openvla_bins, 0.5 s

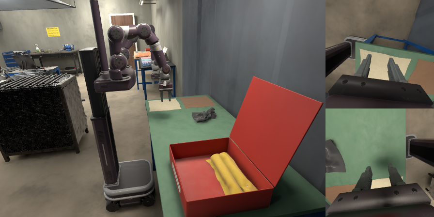R 23 -64 1332, 4 92 40, -99 9 -11, 46. L -59 -216 1749, 4 92 39, 99 -9 11, 48. Base. Camera 631, -4 -92 -40

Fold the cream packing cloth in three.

86 125 198 126 130 128 125 111 151 111 128 130 129 129 128 128 128
